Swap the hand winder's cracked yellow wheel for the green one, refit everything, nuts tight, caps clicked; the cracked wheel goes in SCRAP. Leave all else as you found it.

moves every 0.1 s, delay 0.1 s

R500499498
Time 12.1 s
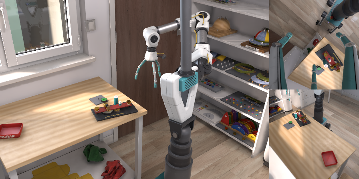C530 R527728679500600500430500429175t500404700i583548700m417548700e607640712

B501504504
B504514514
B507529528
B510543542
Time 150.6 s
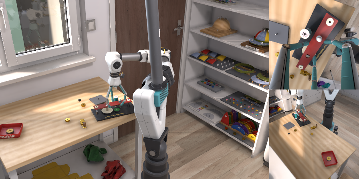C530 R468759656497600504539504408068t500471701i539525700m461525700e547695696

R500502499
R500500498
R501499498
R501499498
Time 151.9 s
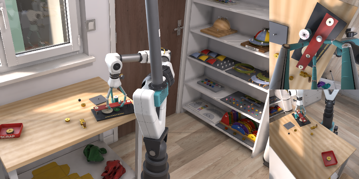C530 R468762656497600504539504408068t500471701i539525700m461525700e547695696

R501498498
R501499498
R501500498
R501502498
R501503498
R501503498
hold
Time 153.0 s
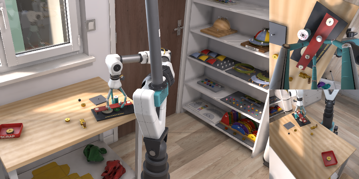C530 R469764656497600504539504408068t500471701i539525700m461525700e548695696

R500501498501500500500
R500504499
R500506498
R500505499
hold
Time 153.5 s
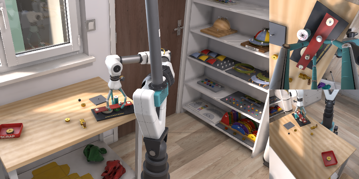C530 R468765656497600504539505408068t500471701i539525700m461525700e547696696

R501500499
hold
hold
hold
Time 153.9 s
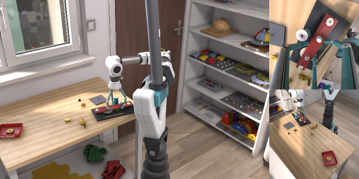C530 R469766656497600504539505408068t500471701i539525700m461525700e548696696

R500499498t500504499i499497500m501497500
R500499498500501500500t500501500i500499500m500499500
R500499498499501499500t500499500i501500500m499500500
Rt500499500i501501500m498501500
R501498497499500499500t500498500i502501500
R502497495t500498500i503502500m497501500
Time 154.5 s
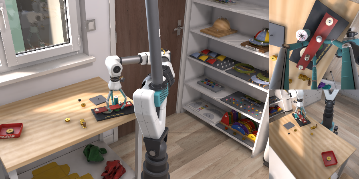C530 R469766655498600503538504408070t500469701i540525700m461525700e547696696

R502494495t500494499i506503500m495503500
R501490495t500486498i507503500m493503500
R501486497t500484498i504501500m496501500
R500484498t500491499i500499500m499499500
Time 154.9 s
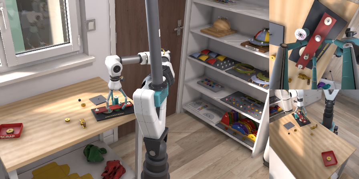C530 R469765654498600503538503408083t500462700i545528700m455528700e547696696

R500487498t500499500i498497500m502498500
Ri496497500m504497500
Rt500502500i496497500m504497500
Ri496498500m504497500
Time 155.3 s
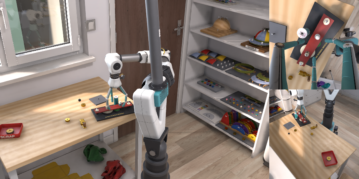C530 R469761654498600503538503408087t500454699i545526700m455526700e546695696

Ri496498500m504498500
R499496499500499500500t500503500i498499500m502499500
R493481501500492500500t500508500i494497500m506497500
R484467504500481499500t500512500i490494500m510494500
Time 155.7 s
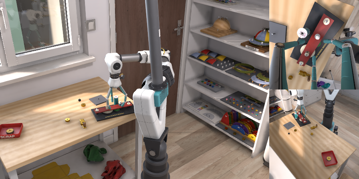C530 R469760654498600503538503408079t500455699i540523700m460523700e546695696

R467464510500463498500t500512500i490494500m510494500e470495502
R452474515501447498500t500505500i491494500m509495500
R442491518500436498500t500503500i496497500
R439506518500432498500t500503499i497498499m504498499
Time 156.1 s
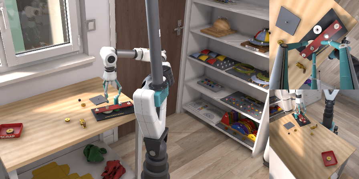C530 R459750657499600502569502428054t500468699i530517700m470517700e536694697

R439516519500431499500t500510498i490495497m510494497
R439521519500430500500t500500501i499500500m500499500
R440525519500430500500t500497501m498501501
R441528519500432500500
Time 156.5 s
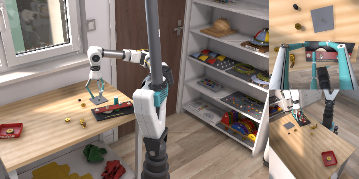C530 R438754664500600500600500502038t500474698i522513698m478513698e519698695

R446532517500438501500
R455533514500448501500
R472524509501466501500
R487512504
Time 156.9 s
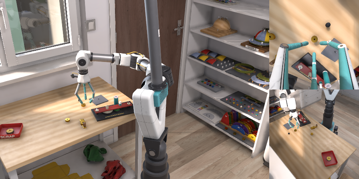C530 R418765671501600499571500570049t500469699i527515699m474515700e504701690

hold
hold
R501499498500500501500
Rt500503500i498499500m503498500
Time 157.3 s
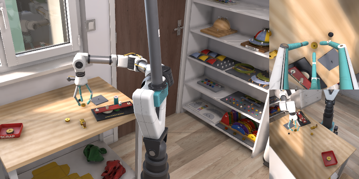C530 R415768672501600500560500580049t500469699i527515699m474515700e502702689

R501503499t500505500i496497500m505497500
R501508500
R501511500t500505500i496498500m505497500
R501510499t500505500i496498500m504497500
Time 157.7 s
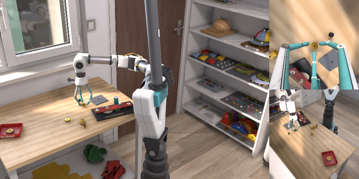C530 R415770672500600500560500580040t500473699i523513699m478513700e502703689

R501506499t500505500i496498500m504497500
Rt500505500i496498500m505497500
R500500499t500505500i496498500m505498500
Rt500505500i496498500m505498500
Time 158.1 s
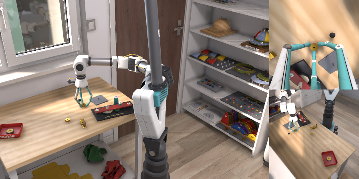C530 R415773672500600500560500580029t500479699i519511699m483509700e503704689

Rt500501499i498499499m503498499
Rt500505498i492495497m508495497
R501496499t500509497i487492496m513492495
R503492498500498500500t500510497i488493496
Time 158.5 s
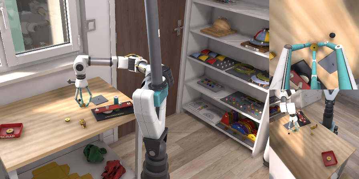C530 R415773672500600500560500580026t500481699i518510699m485509700e503704689

R514482497500489500500e511490506
R528473496500478500500
R546465496500464500500
R560462494500454500500m511492495
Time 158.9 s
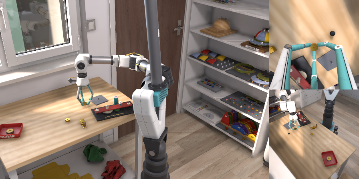C530 R419768672500600500551500586024t500482699i517510699m485509699e506701691

R568462494500448500500
R571464493500445499500
R572466493500444499500
R572469492500443499500
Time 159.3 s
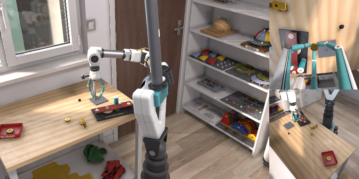C530 R441756670499600500495500600024t500482699i517510699m485509699e525695696

R574476492500442499500
R576486492500441499500
R575502493500441498500
R571516493500444498500
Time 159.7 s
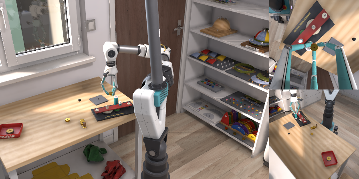C530 R466747668499600501432499573024t500482699i517510699m485509699e550689696

R560527494500452498500
R546530494499463499500
R527521496499478499500
R513510497
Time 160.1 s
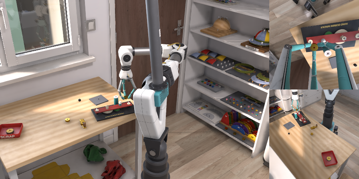C530 R488755666500600500402500522024t500482699i517510699m485509699e573684690

R503502499500497500500
hold
hold
R499500500499500499500t500510497i486492495m512491495
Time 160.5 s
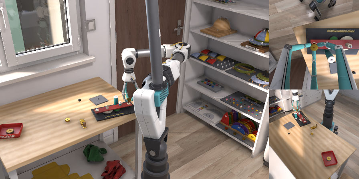C530 R491758666500600500401500512024t500482699i517510699m485509699e577682689

R498503501t500511497i485492495m514490495
R498506500
R500508500499502500500i485491494
R501506499499511500500m515490494
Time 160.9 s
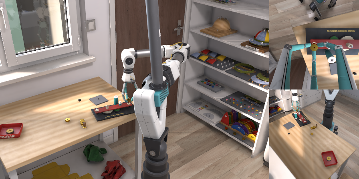C530 R491759666501600499401501512024t500482699i516510699m485508699e576683689

R501504499500523500500
R500501498500542501500
R501500498501559501500
R501499498500570500500
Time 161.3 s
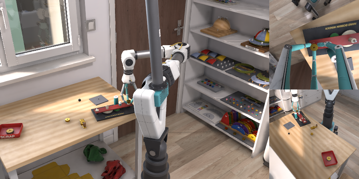C530 R491762666500600498407501536023t500481699i516509699m486508699e577683689

R501499498500574500500
R500499498500574500500e504501499
R500499498500574501500
R500499498500574501500t500512496i486491495m513489495
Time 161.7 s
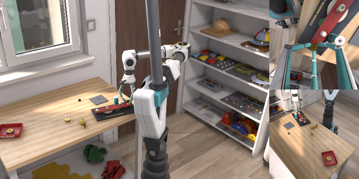C530 R491762666499600499466501594023t500481699i516510699m486509699e578682688

R499499498500575500500
R499499498500575500500
R499499498500575500500
R499499498500574500500
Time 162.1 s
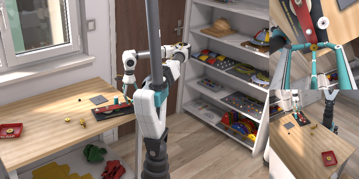C530 R491762666499600500553501585024t500482699i516510699m485508699e577682688

R499499498500574500500
R498499498500574500500
R499499499501575500500
R499499499501575500500
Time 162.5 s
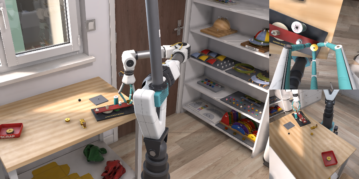C530 R491762666499600501599500512024t500482699i516510699m485509699e576682689

R499499499501575500500
R499499500500575500500
R499499500500575500500
R499499500500575500500
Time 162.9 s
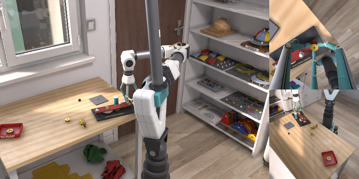C530 R491762666501600501571500430024t500482699i516510699m485509699e575683689

R499499500501574500500
R500499500501574500500
R500499500500574500500t500511497m513487494
R500499500500575500500
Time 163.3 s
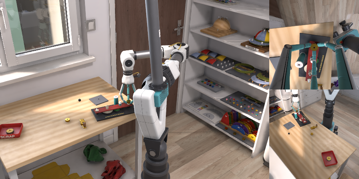C530 R491762666502600500489501401023t500482699i517510699m486509699e574683690

R501499500500571500500
R501499500500550500500
R501499500500526500500
hold
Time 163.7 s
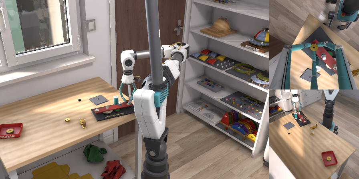C530 R491762666501600499420501440023t500482699i517509699m486508699e575682689

hold
hold
R500499499500497500500t500509498i488494496m509491496
R500499499500490500500t500503499i496498499m503497499
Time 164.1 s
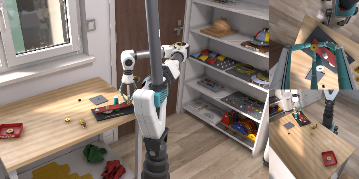C530 R491762666501600499416500446023t500482699i517509699m486508699e575682689

R500499499500469500500t500499500i501500500m499500500
R501499499500448501500t500499500i501500500m499501500
R500499499500433501500t500498500i502500500m499501500
R501499498499427501500t500498500i502500500m498502500
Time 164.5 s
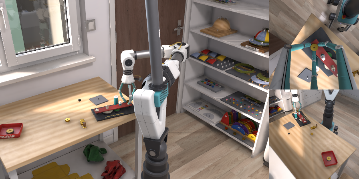C530 R491762666501600499436500423027t500480699i519511699m484509699e575682689

R501499498499426500500i502501500m498502500
R501499498499425500500
R500498498499425501500t500499500m497502500
R500498498499425501500t500498500
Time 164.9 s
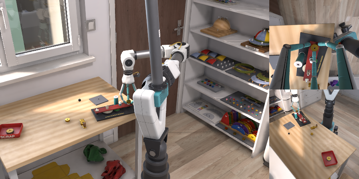C530 R491762666502600499518498402032t500478699i521512699m482511699e575682689

R500498498499426501500
R500499499499426501500
R500499499499426501500
R500499499499425501500
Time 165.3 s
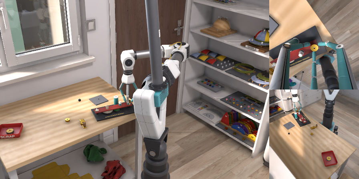C530 R491762666502600498588498453035t500476699i521512699m479512699e575682689

R501498498499425501500
R501498498499425501500
R500498498499426501500
R500499498499426501500
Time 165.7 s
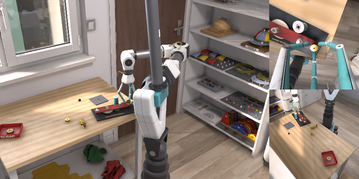C530 R491762666502600498591499541035t500476699i521512699m479512699e575682689

R500499498499426501500e502501500
R500499499499426501500
R500498499499425501500
R500498499499425501500
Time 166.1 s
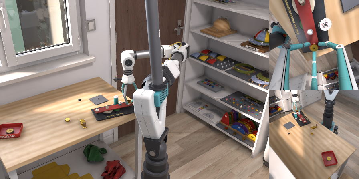C530 R491762666502600499526501597035t500476699i521512699m479512699e575682689

R500499498499425501500
R500499498499426501500
R500498498499426501500
R500498498499430501500
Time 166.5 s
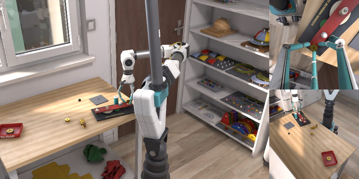C530 R491762666501600499440502580035t500476699i521512699m479512699e575682689

R501499498500450500500
R501499499
hold
hold
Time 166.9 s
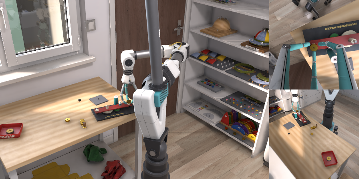C530 R491762666502600499404502527035t500476699i521512699m479512699e575682689

hold
R500498498500500501500t500502500i498499500m502498500
R500498498501500502500t500504500i496498500m504497500
R501498499501501502500i496498500
R501499499501502501500t500504500i496498500m504498500
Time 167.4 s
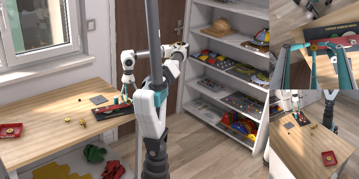C530 R491761666501600499403501526031t500478699i519511699m481511699e575681689

R500499499500504500500t500504500i496498500m504498500
R500499498500508500500t500499500i496498500m501500500
R500499499500528500500t500503499i495497498m505496498
R500499499500551500500t500509497i490494496m511493496e502503500
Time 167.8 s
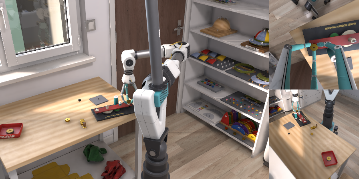C530 R491761666500600500405500531026t500480700i516509700m484510700e576681689

R500499499500567500500t500513496i485492494m516489494
R500499498500573500500m515489494
R501499498500574500500i486493495m514489494
R500499498500574500500
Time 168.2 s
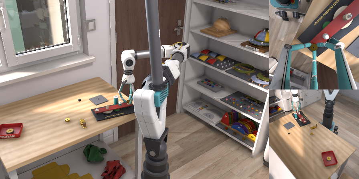C530 R491762666500600500446500584023t500481699i515508699m485510699e576682689

R500498498500575500500m514488494
R500498498500575500500
R500499498500575500500
R500499498500574500500
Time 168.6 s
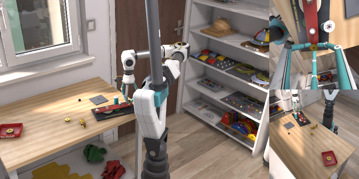C530 R491762666500600500532500595023t500481699i515509699m485510699e576682689

R500498498500574500500
R499498498500575501500
R499499498501575501500m513487494
R499499498501575500500
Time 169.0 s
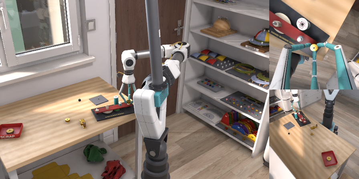C530 R491762666500600499594500534023t500481699i515509699m485510699e576681689

R499499498500574500500
R499498499500574500500
R499498499500574501500
R499499499500575500500e503502500
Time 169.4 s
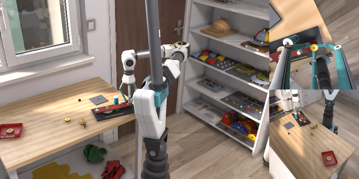C530 R491762666500600500585500447023t500481699i515509699m485510699e576681689

R499499499500575500500
R499498499500575500500
R499498499501575500500
R499499499501575500500
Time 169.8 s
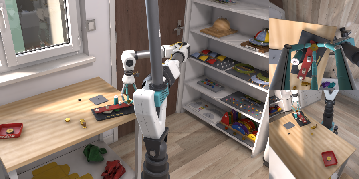C530 R491762666500600499512499401023t500481699i515509699m485510699e576682689

R499499500501574500500i487491495m513486494
R500498500500570500500
R500498500500549500500
R500499500500526500500
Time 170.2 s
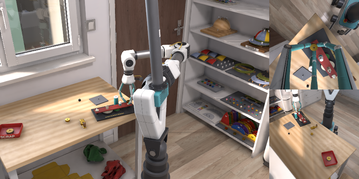C530 R491762666500600500430500428023t500481699i515508699m485509699e576682689

hold
hold
hold
R501498499500497500500t500509498i490494497m509490496
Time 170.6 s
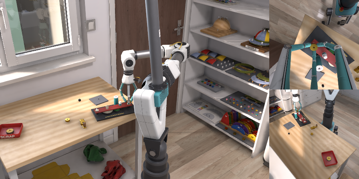C530 R491762666500600500416500446023t500481699i515508699m485509699e576682689

R501498499500490500500t500503499i497498499m503496499
R501499499500470500500t500499500i501500500m499500500
R500499500501448500500t500499500i501500500m499501500
R500499499501433500500t500498500i502500500m499502500
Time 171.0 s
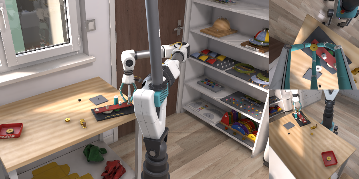C530 R491762666500600500423500436025t500480699i516510699m484509699e576682689

R500499499500427500500t500498500i502499500m498502500
R500499499500426500500t500497500
R501499499500425500500t500499500i502500499
R501498498500425500500i501500499
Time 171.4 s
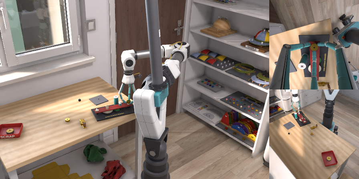C530 R491762666500600500496500400031t500477699i519511700m482511699e576681689

R500498498500426500500m499501500
R500499498500426500500i501501500m498501500e503502500
R500499499500426500500t500499500i501502501
R500499499500425501500
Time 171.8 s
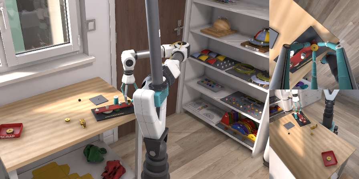C530 R491762666500600500576500435033t500477699i520511699m481512699e576681689

R500499499500425500500m499500500
R500499498500425500500
R500498498500426500500
R500498498500426500500
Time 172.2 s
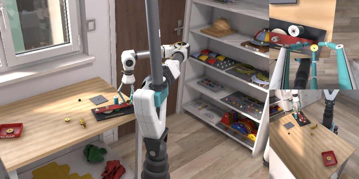C530 R491762666500600500598500519035t500476699i521512700m479512700e576682689

R501499498500426500500
R501499499500425500500
R500499499500425500500
R500499499500426500500
